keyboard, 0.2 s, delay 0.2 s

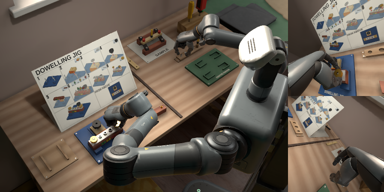R 199 1101 1216, 0 100 0, -91 0 41, 14, tips 17 25 123, 25 67 125, 6 44 75, -13 40 67. L -107 1138 815, -1 100 1, 95 1 -30, 12, tips 17 -26 123, 25 -64 125, 6 -45 64, -13 -42 56. Base. Camera 1226, 1 76 65, 100 -1 0

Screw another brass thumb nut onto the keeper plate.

R> x1 L> a1 e11 x12
